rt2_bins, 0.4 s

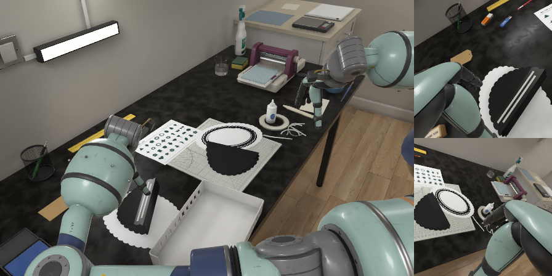R 493 1 301, 0 0 -100, 100 0 0, 96, tips 15 -12 123, 21 106 124, 4 106 125, -13 107 122. L 461 487 144, -14 -27 -95, -58 -76 30, 96, tips 15 12 123, 21 -106 124, 4 -106 125, -13 -107 122. Camera -210 395 773, 80 -14 -59, -18 -98 -1

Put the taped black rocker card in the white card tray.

0 128 128 128 128 128 128 0 128 128 128 128 128 128 128 128 128 128 128 128 150 112 110 150 127 169 0 128 128 128 128 128 128 128 128 128 128 128 128
